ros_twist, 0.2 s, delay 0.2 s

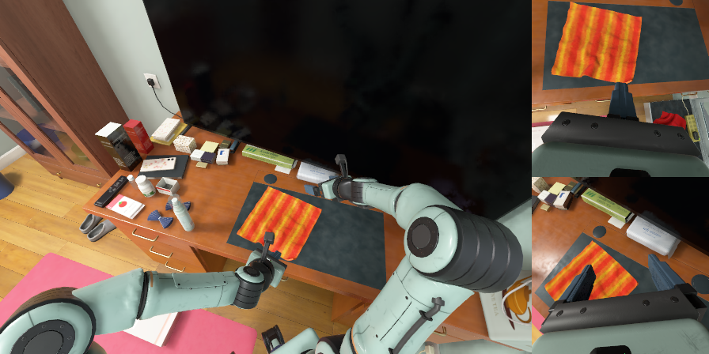R 367 -439 185, 72 -6 -70, -8 -100 0, 94. L 229 -181 132, 35 -55 -76, -85 -52 -1, 0. Camera 24 -36 803, 57 -30 -76, -47 -88 0

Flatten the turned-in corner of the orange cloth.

right_twist: {linear: {x: -0.002, y: -0.012, z: 0.006}, angular: {x: 0.00, y: 0.00, z: -0.04}}
right_gripper: {position: 0.094}
left_twist: {linear: {x: -0.007, y: -0.006, z: -0.005}, angular: {x: 0.00, y: -0.01, z: -0.02}}
left_gripper: {position: 0.000}
